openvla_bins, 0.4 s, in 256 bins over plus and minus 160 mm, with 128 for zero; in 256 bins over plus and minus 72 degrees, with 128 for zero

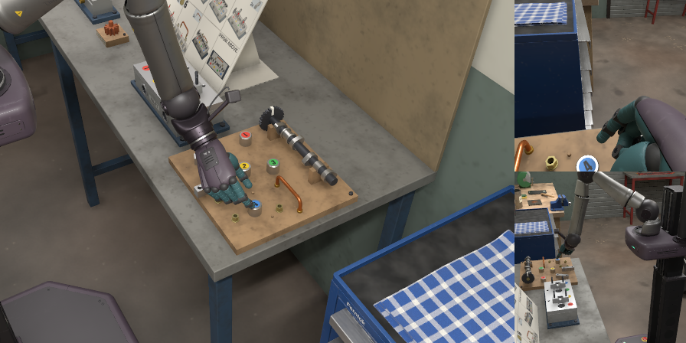R -18 46 1281, 55 57 62, 10 69 -72, 27, tips 15 17 124, 15 76 125, 7 43 74, -10 40 66, -21 39 60. Base. Camera 971, 3 -73 -69

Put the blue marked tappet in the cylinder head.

128 129 129 128 128 128 73 128 128 128 128 128 128 128 128 128 128 128 128 128 128 128 128 128 128
